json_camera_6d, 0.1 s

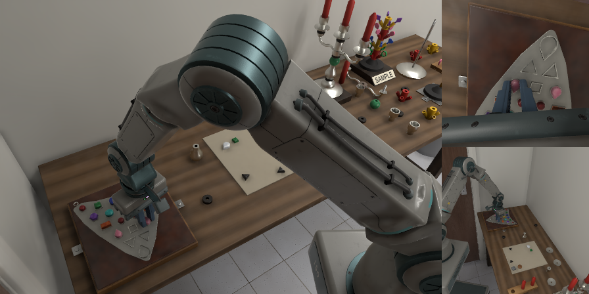R -176 169 814, -3 71 71, -69 50 -52, 14. Base. Camera 746, 2 -70 -71
{"arm": {"position": [-0.176, 0.169, 0.814], "rotation": [0.722, 0.504, -0.473, -0.691, 0.498, -0.524], "gripper": 0.014}, "base": [0.000, 0.000, 0.000]}

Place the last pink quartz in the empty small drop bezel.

{"arm": {"position": [-0.176, 0.170, 0.816], "rotation": [0.722, 0.504, -0.473, -0.691, 0.498, -0.524], "gripper": 0.029}, "base": [0.000, 0.000, 0.000]}
